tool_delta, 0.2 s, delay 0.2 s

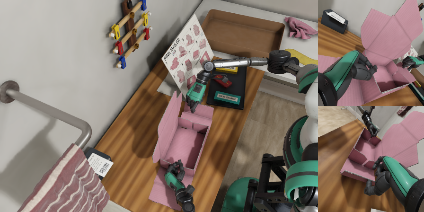R 147 1113 852, -5 99 -9, -52 -10 -85, 26, tips 17 19 106, 16 77 107, 6 44 74, -10 40 66, -21 39 60. L 48 1131 559, 35 25 91, 93 4 -37, 0, tips 29 -48 119, 18 -47 120, 6 -44 72, -9 -41 65, -21 -39 58. Base. Camera 1195, -3 79 62, 100 4 0

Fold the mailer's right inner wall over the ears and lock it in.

R489452491467502493502t499498501i500500500m500500500l500500499 L484501505499501498507t486517505i497484505m500500499r500500500l500500500 B500500500
